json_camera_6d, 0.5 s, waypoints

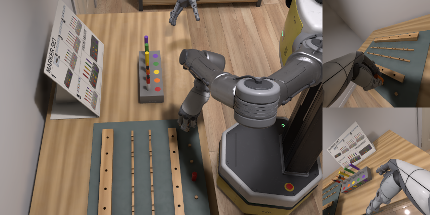R 101 -386 1587, -10 97 -22, -88 2 47, 104, tips 9 -10 133, 25 112 135, 6 113 135, -11 113 131. L 91 54 1275, 0 63 78, 51 -67 54, 7, tips 17 -39 134, 26 -62 136, 6 -62 135, -11 -44 64. Base. Camera 1145, 0 -62 -78
{"right": {"position": [0.101, -0.386, 1.587], "rotation": [-0.457, -0.245, -0.855, -0.884, 0.018, 0.468], "gripper": 0.104, "thumb": [0.009, -0.010, 0.133], "index": [0.025, 0.112, 0.135], "middle": [0.006, 0.113, 0.135], "ring": [-0.011, 0.113, 0.131]}, "left": {"position": [0.091, 0.054, 1.275], "rotation": [-0.859, -0.399, 0.320, 0.511, -0.671, 0.537], "gripper": 0.007, "thumb": [0.017, -0.039, 0.134], "index": [0.026, -0.062, 0.136], "middle": [0.006, -0.062, 0.135], "ring": [-0.011, -0.044, 0.064]}, "base": [0.000, 0.000, 0.000]}

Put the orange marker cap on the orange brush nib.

{"right": {"position": [0.100, -0.386, 1.588], "rotation": [-0.457, -0.245, -0.855, -0.884, 0.017, 0.468], "gripper": 0.104, "thumb": [0.009, -0.010, 0.133], "index": [0.025, 0.112, 0.135], "middle": [0.007, 0.113, 0.135], "ring": [-0.011, 0.113, 0.131]}, "left": {"position": [0.052, -0.030, 1.282], "rotation": [-0.602, -0.624, 0.499, 0.798, -0.472, 0.374], "gripper": 0.000, "thumb": [0.017, -0.051, 0.130], "index": [0.024, -0.055, 0.134], "middle": [0.006, -0.058, 0.133], "ring": [-0.011, -0.045, 0.061]}, "base": [0.000, 0.000, 0.001]}
